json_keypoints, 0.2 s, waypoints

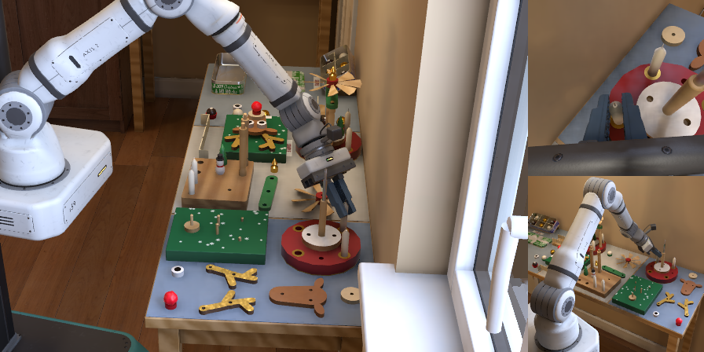R 739 51 78, 56 -45 -70, -62 -79 1, 13. Camera 940 -1465 1052, -21 84 -51, 97 25 2
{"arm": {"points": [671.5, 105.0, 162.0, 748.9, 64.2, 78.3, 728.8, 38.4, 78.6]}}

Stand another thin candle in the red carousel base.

{"arm": {"points": [671.2, 104.1, 154.3, 747.6, 62.7, 70.3, 730.1, 39.8, 70.6]}}
